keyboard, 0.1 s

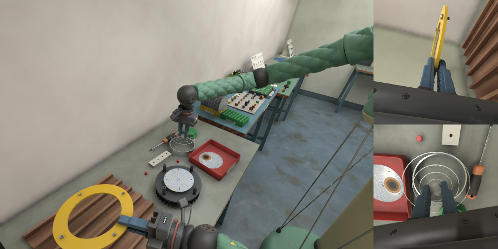R 34 553 781, 0 100 0, -92 0 39, 19. L -113 483 282, -97 1 22, 1 100 0, 7. Base. Camera 658, 5 53 84, 100 -9 0

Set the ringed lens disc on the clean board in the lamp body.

R> a1 r1 s23 x5 L> x7
